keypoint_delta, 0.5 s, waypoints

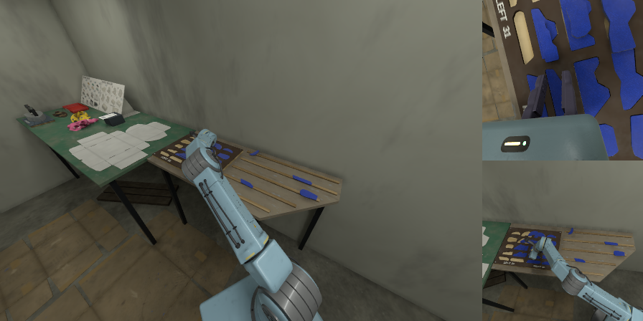R -278 555 784, -55 73 40, 58 -1 81, 25. Head -26 38. Camera 620, 0 62 79, 100 0 0

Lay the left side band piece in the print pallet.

R669508379494480531502479525
